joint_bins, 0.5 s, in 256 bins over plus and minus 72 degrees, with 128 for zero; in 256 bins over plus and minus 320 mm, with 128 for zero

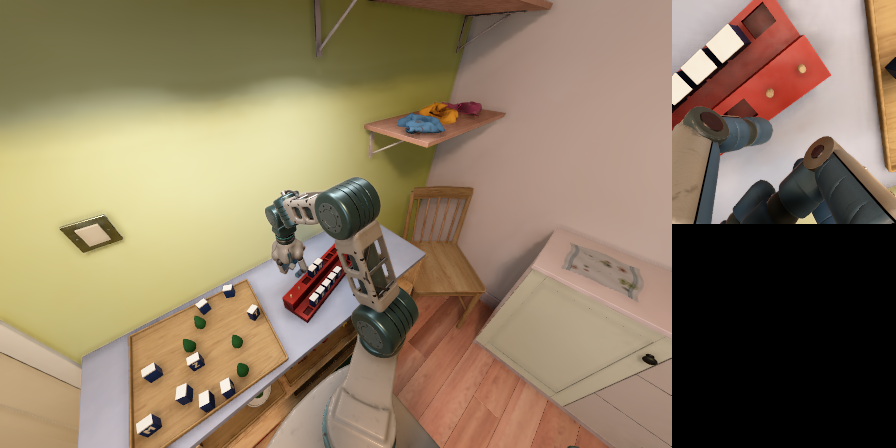R joints 61 -67 20 106 0 52 -19, 522 -108 936, 3 0 -100, 91 41 3, 32, tips 0 -27 158, -23 0 98, 0 25 157, -21 0 125. Torso joints 591. Base. Camera 6 108 1576, 61 -50 -62, -64 -77 0

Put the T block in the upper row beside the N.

112 115 137 120 127 130 153 51 128 128 128 128 128 128 128 128 128 128 128 128 128 128 128 128
